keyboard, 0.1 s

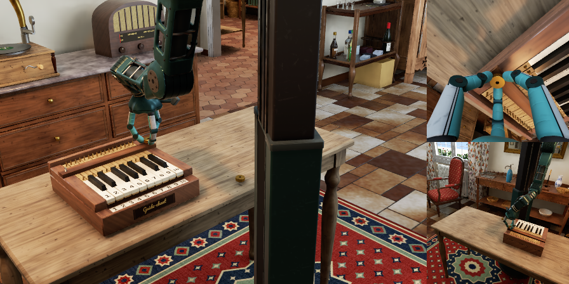R -217 564 1335, 0 100 0, -51 0 -86, 23, tips 0 -20 152, 16 9 153, -18 10 152. Base. Camera 680, -1 40 92, 100 3 0

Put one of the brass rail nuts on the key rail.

> e12 x15 thumb 0 1 -1 index -1 -1 0
